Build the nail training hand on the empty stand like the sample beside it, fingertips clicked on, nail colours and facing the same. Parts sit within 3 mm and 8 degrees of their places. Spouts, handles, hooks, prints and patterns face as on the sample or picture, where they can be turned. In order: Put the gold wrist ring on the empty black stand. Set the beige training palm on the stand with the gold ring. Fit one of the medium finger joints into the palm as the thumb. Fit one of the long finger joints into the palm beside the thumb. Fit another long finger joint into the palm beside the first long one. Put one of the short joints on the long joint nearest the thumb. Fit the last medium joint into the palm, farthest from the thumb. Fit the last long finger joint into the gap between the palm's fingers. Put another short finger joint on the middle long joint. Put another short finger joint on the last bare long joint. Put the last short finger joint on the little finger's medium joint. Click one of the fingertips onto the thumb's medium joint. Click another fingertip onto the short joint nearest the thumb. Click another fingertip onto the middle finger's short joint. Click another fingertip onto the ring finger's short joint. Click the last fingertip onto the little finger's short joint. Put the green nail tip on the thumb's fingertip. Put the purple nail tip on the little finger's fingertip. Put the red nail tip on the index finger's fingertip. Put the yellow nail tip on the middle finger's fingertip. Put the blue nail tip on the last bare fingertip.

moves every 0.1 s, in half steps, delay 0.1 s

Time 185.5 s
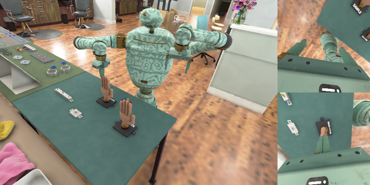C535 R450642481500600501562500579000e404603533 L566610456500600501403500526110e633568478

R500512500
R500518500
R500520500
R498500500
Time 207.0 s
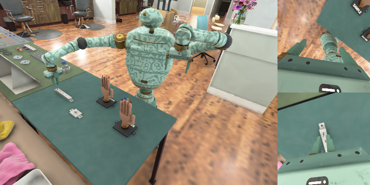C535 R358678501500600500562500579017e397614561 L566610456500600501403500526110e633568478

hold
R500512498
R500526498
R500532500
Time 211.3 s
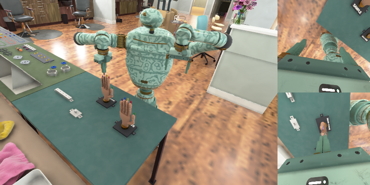C535 R455631478499600501561500579000e407594528 L566610456500600501403500526110e633568478

hold
hold
R501504502
R501508504
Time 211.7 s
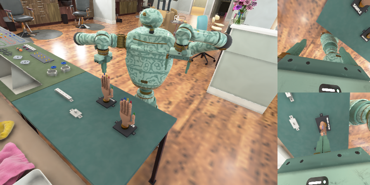C535 R455631478500600501561500579000e407594528 L566610456500600501403500526110e633568478

R501510504
R501510502
R500508500
R499506498
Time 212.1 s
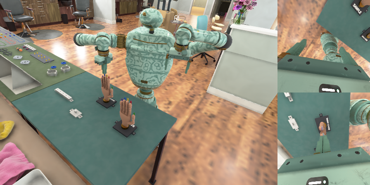C535 R455633478499600501561500579000e407596528 L566610456500600501403500526110e633568478

R497506497
R499510498
R500510500
R501510502
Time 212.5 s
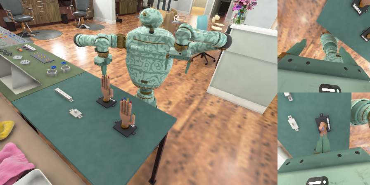C535 R455635477500600501561500579000e407597528 L566610456500600501403500526110e633568478

R500512502
R500514502
R500514502
R500514502502500500500
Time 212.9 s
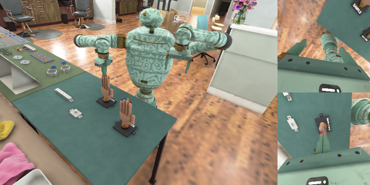C535 R455637478499600500561500579000e406598528 L566610456500600501403500526110e633568478

R500500500500500500500
hold
R500500500500500500500
hold
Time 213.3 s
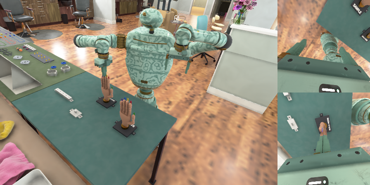C535 R455637477499600501561500579000e406598528 L566610456500600501403500526110e633568478

hold
R500500500
hold
hold
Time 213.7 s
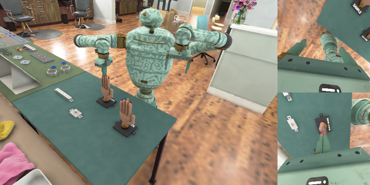C535 R455637478499600501561500579000e406598528 L566610456500600501403500526110e633568478

R500500502500500500512
hold
hold
R502486500
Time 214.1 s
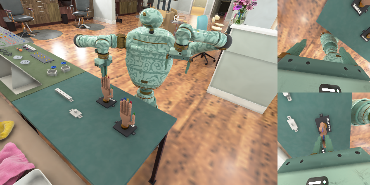C535 R455637478499600501561500579012e406598528 L566610456500600501403500526110e633568478

R502466500
R506450508500504500500
R514446520499510498500
R534452547492524490500
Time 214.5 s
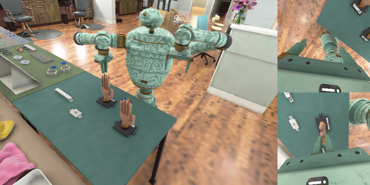C535 R456628479500600500563500577012e407592528 L566610456500600501403500526110e633568478

R555462577483542484540
R557476580483546484540
R546490563486536488540
R528498536494520492539
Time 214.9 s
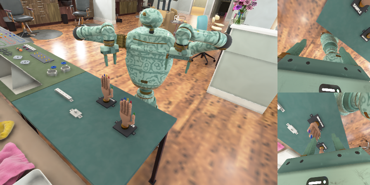C535 R467623494508599488583500556061e404587538 L566610456500600501403500526110e633568478

hold
hold
R500500502
hold
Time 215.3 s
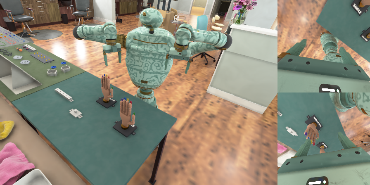C535 R468623495509599487584499554090e403587539 L566610456500600501403500526110e633568478

hold
hold
hold
hold
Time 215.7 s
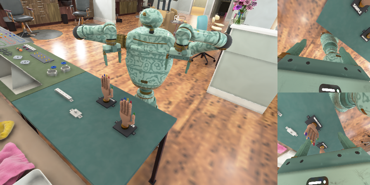C535 R468623495509599487584499554090e403587539 L566610456500600501403500526110e633568478

hold
hold
hold
hold
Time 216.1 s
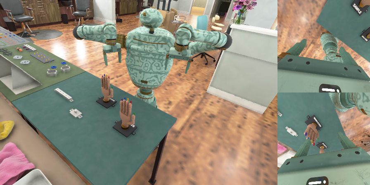C535 R468623495509599487584499554090e403587539 L566610456500600501403500526110e633568478

done
